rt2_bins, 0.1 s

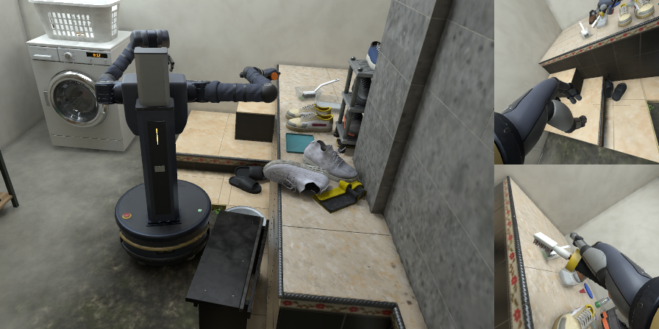R 350 -683 839, 8 -66 -74, 58 -57 58, 0, tips 65 96 79, 22 51 88, 5 47 83, -12 44 78, -29 46 70. L 543 -54 856, -10 -18 -98, -26 95 -14, 34, tips 15 -22 124, 24 -71 126, 7 -71 125, -10 -40 66, -21 -39 60. Base. Camera -1680 -69 1564, 83 -19 -53, -19 -98 6

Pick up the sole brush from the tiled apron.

0 120 109 127 125 131 120 255 128 128 128 128 128 128 128 128 128 128 128 128 128 128 128 128 128 128 128 128 128 164 128 128 128 128 128 128 128 128 128 128 128 128 128 128 128 128 128 128
